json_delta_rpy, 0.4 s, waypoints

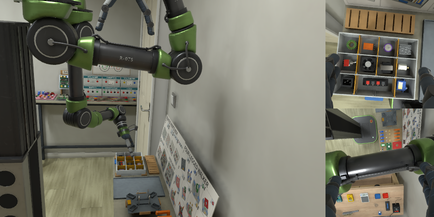R 274 -202 1619, 0 0 -100, 100 0 0, 126, tips 0 -75 146, 12 74 147, -12 74 147. L 361 426 919, 37 0 -93, 0 -100 0, 126, tips 0 75 146, 12 -74 146, -12 -74 147. Base. Camera 235 -981 1625, 20 93 -30, 98 -18 8

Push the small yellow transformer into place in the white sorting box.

{"right": {"position": {"x": -0.3, "y": -0.4, "z": 0.0}, "rotation": {"roll": 0.0, "pitch": -0.1, "yaw": 0.0}}, "left": {"position": {"x": -13.1, "y": 34.6, "z": -30.8}, "rotation": {"roll": 9.4, "pitch": 14.9, "yaw": 2.9}, "thumb": {"thumb_x": 0.0, "thumb_y": -0.1, "thumb_z": 0.0}, "index": {"index_x": 0.0, "index_y": 0.1, "index_z": 0.1}, "middle": {"middle_x": 0.0, "middle_y": 0.1, "middle_z": 0.1}}, "base": {"forward": 0.0, "left": -0.2, "turn_left": 0.0}}
